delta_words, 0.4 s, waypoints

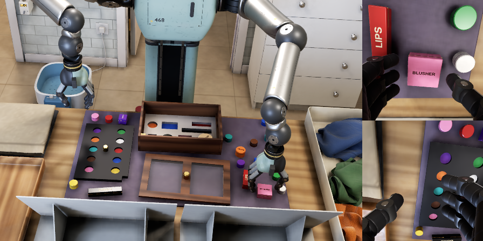R -299 1137 1405, 1 100 -1, 98 -1 18, 50, tips 0 -35 145, 23 33 146, 0 33 146, -23 33 146. L 349 1260 1163, 0 100 2, 99 1 -10, 61, tips 0 41 145, 23 -38 147, 0 -38 147, -23 -38 147. Base. Camera 1314, 4 65 76, 100 -6 0

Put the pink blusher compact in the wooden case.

R right 0 open 1t500500500i500500500m500500500r500500500 L right 1 down 17 near 3 cw 1 close 6t500497500i500503500m500503500r500503500 B500500500
